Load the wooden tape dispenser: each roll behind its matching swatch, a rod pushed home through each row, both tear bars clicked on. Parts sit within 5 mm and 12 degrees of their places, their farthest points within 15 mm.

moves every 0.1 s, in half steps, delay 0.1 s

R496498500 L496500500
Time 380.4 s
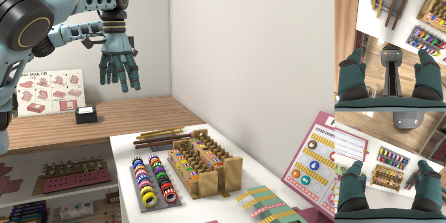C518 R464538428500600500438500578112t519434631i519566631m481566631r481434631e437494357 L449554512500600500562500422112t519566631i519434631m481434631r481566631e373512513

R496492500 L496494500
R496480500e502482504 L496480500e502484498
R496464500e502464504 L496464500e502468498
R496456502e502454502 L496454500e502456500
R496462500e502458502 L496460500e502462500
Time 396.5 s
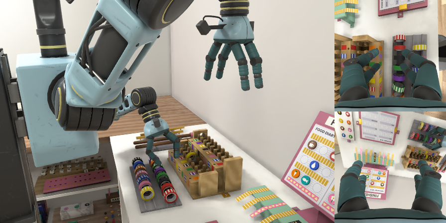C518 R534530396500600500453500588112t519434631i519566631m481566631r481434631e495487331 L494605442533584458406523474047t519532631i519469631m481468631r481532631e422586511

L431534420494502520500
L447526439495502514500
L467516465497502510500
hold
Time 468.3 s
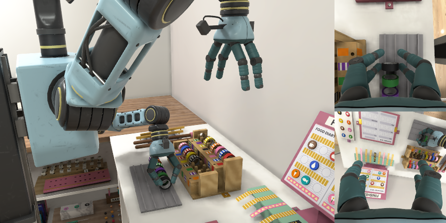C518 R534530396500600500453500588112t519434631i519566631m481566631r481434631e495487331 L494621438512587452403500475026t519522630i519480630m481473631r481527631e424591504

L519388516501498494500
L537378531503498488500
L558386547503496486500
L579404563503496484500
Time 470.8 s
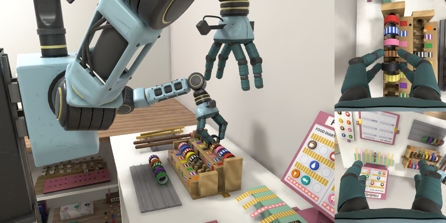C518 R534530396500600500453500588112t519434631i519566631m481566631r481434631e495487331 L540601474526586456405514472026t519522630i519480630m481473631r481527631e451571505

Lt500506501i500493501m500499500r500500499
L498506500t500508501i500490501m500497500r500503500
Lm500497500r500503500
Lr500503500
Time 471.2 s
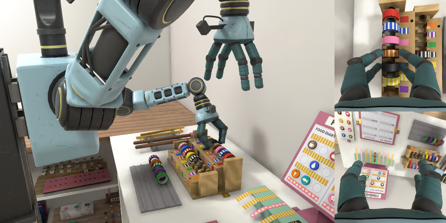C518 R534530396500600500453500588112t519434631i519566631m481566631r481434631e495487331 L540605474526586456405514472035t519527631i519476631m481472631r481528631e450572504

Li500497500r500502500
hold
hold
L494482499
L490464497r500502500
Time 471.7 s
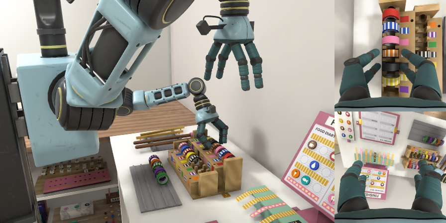C518 R534530396500600500453500588112t519434631i519566631m481566631r481434631e495487331 L540605474526586456405514472044t519530631i519470631m481470631r481530631e450572504

L475438490r500501500
L456426480
L427438461500500502500
L402462447500502504500r500499500e454526526
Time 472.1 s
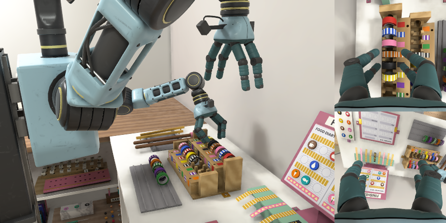C518 R534530396500600500453500588112t519434631i519566631m481566631r481434631e495487331 L537598473526586456405514471044t519530631i519470631m481470631r481531631e449571506

L385484436497502506500
L376496431497502506500
L374504429497502506500
L374512429497504508500t500502500i500498500m500498500r500502500
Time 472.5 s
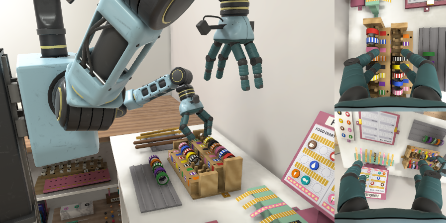C518 R534530396500600500453500588112t519434631i519566631m481566631r481434631e495487331 L522593464525586456405513471044t519530631i519470631m481470631r481530631e441576510

L380532431497504510500
L389554436495504514500
L406578446495504514500r500501500
L423590457495504516500
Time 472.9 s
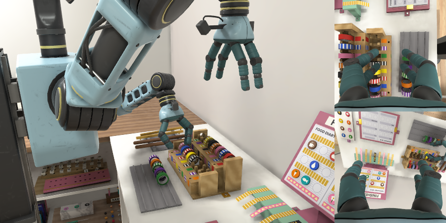C518 R534530396500600500453500588112t519434631i519566631m481566631r481434631e495487331 L503597453522587455404509472047t519532631i519468631m481468631r481532631e431583511

L444582469495504514500
L462564481497504510500
L477538488
hold
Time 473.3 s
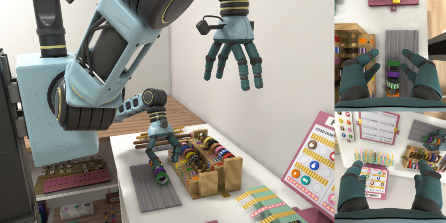C518 R534530396500600500453500588112t519434631i519566631m481566631r481434631e495487331 L493610448515587452404502474048t519532631i519468631m481468631r481532631e423587510

hold
hold
hold
L498514500
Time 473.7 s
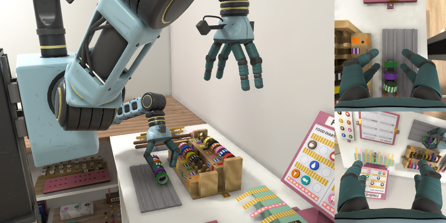C518 R534530396500600500453500588112t519434631i519566631m481566631r481434631e495487331 L492612447513587452403501475048t519532631i519468631m481468631r481532631e422588509

L496528500500500502500
L496542500
L494550501498500502500
L496548502
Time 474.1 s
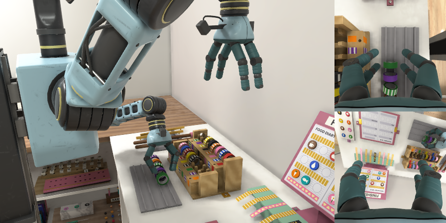C518 R534530396500600500453500588112t519434631i519566631m481566631r481434631e495487331 L492617447513587452403500475048t519532631i519468631m481468631r481532631e421589509

L496540502t500495500i500505500m500505500r500495500
L498526500
L498514500t500494500i500505500m500505500
Lt500495500i500505500m500505500r500495500
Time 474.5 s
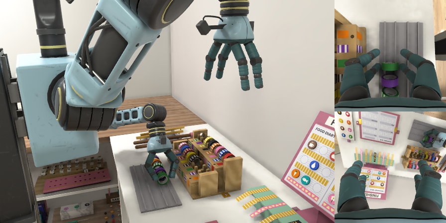C518 R534530396500600500453500588112t519434631i519566631m481566631r481434631e495487331 L492623447512586451403499475040t519528631i519472631m481472631r481528631e418590508

Lt500498500i500501500m500502500r500499500
Lt500497499i500504499m500505499r500495499
hold
Li500503499
hold
L498498500
L498482500
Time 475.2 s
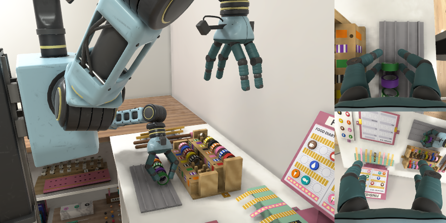C518 R534530396500600500453500588112t519434631i519566631m481566631r481434631e495487331 L492623447512587451403500475030t519523631i519477630m481473631r481527631e418590508

L498462500
L504430500500500496500
L512408503503498492500
L528406506506498480500
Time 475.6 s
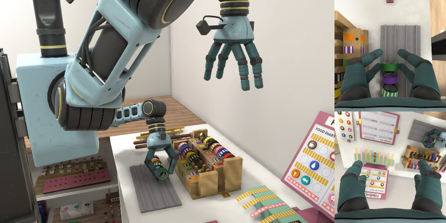C518 R534530396500600500453500588112t519434631i519566631m481566631r481434631e495487331 L492617447513586452403500475030t519523631i519477630m481473631r481527631e419589509

L543418508509498469500
L563436512512498459500
L579452515512496455500
L595466518512496457500
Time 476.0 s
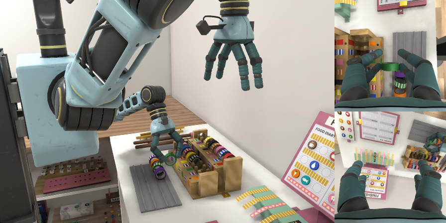C518 R534530396500600500453500588112t519434631i519566631m481566631r481434631e495487331 L500604448527585456405517474030t519523631i519477630m481473631r481527631e424587510

L605478519509496461500
L595488518509498471500
L575494515506498478500
L545498510
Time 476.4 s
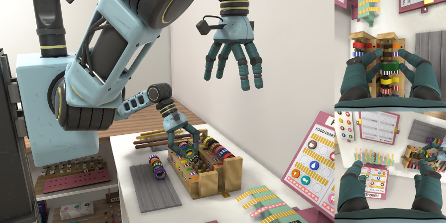C518 R534530396500600500453500588112t519434631i519566631m481566631r481434631e495487331 L516601451544581461410536474030t519523631i519477630m481473631r481527631e429585509

hold
L506500503500500496500
hold
hold
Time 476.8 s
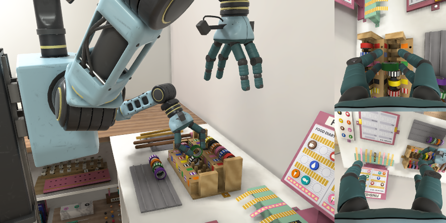C518 R534530396500600500453500588112t519434631i519566631m481566631r481434631e495487331 L520601452547579462412540474030t519523631i519477630m481473631r481527631e432585508

hold
L498516502
L500532502500500498500
L498548502
L498554500
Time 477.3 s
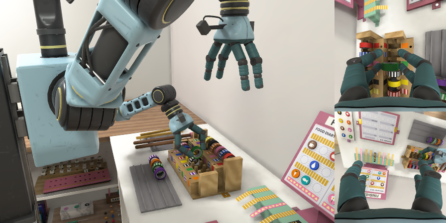C518 R534530396500600500453500588112t519434631i519566631m481566631r481434631e495487331 L520603452548579462412540474030t519523631i519477630m481473631r481527631e431585508

L498548500
L498540500
L498526500t500502500i500499500m500503499r500498499
L498516500t500505501i500495501m500499500r500501500
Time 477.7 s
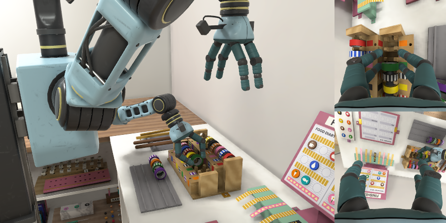C518 R534530396500600500453500588112t519434631i519566631m481566631r481434631e495487331 L520610452548579462412541474030t519523631i519477630m481473631r481527631e428587507

Lt500507500i500493501m500497500r500503500
Lt500506500
Lr500502500
hold
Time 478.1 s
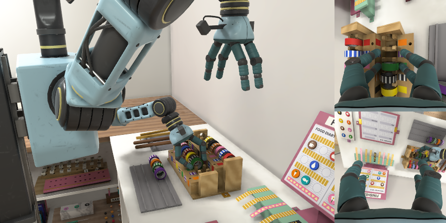C518 R534530396500600500453500588112t519434631i519566631m481566631r481434631e495487331 L520613452548579462412541474041t519529631i519472631m481471631r481529631e427588507

Lm500498500
hold
L498496502
L496482500
